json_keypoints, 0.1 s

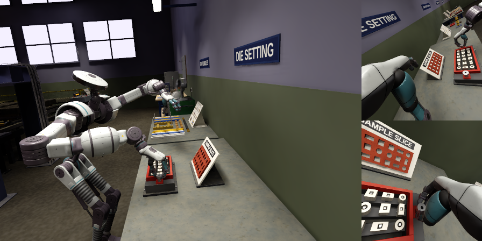R 697 -431 957, 1 1 -100, 98 -19 1, 22, tips 23 35 153, 34 77 154, 8 77 154. L 656 150 1187, 15 -13 -98, -75 63 -19, 119, tips 21 37 138, 30 -152 138, 5 -152 139. Base. Camera 1044 -1515 1497, -18 96 -22, 98 17 -8
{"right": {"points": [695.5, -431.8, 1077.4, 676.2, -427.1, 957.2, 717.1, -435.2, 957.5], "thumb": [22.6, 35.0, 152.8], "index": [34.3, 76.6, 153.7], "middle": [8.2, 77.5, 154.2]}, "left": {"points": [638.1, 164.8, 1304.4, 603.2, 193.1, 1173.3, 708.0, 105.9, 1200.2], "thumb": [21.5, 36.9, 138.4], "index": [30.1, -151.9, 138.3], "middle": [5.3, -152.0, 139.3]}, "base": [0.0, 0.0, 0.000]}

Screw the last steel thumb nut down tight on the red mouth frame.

{"right": {"points": [696.5, -432.6, 1076.4, 684.3, -429.3, 956.3, 710.9, -434.0, 956.5], "thumb": [32.7, 63.9, 142.9], "index": [31.4, 65.1, 149.8], "middle": [7.9, 64.5, 148.9]}, "left": {"points": [638.7, 164.3, 1304.2, 603.7, 192.7, 1173.1, 708.5, 105.4, 1199.9], "thumb": [21.4, 37.1, 138.3], "index": [29.9, -151.9, 137.5], "middle": [5.4, -151.9, 139.3]}, "base": [0.1, -0.1, -0.001]}
